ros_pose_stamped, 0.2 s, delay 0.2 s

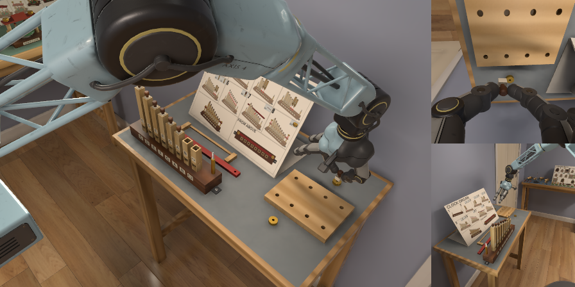R 784 -437 135, 27 3 -96, 12 99 6, 11, tips 0 -18 176, 30 116 164, 0 16 178, -30 114 166. Camera 124 -609 796, 54 49 -68, 67 -74 0
pose: {position: {x: 0.7841, y: -0.4369, z: 0.1353}, orientation: {x: 0.063, y: 0.989, z: 0.023, w: 0.134}}
gripper: {position: 0.0105}
thumb: {thumb_x: 0.0000, thumb_y: -0.0177, thumb_z: 0.1759}
index: {index_x: 0.0303, index_y: 0.1163, index_z: 0.1638}
middle: {middle_x: 0.0000, middle_y: 0.0161, middle_z: 0.1782}
ring: {ring_x: -0.0303, ring_y: 0.1145, ring_z: 0.1656}

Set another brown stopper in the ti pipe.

pose: {position: {x: 0.7253, y: -0.3611, z: 0.1642}, orientation: {x: 0.143, y: 0.981, z: 0.019, w: 0.130}}
gripper: {position: 0.0000}
thumb: {thumb_x: 0.0000, thumb_y: -0.0150, thumb_z: 0.1750}
index: {index_x: 0.0303, index_y: 0.1159, index_z: 0.1640}
middle: {middle_x: 0.0000, middle_y: 0.0130, middle_z: 0.1766}
ring: {ring_x: -0.0303, ring_y: 0.1197, ring_z: 0.1609}
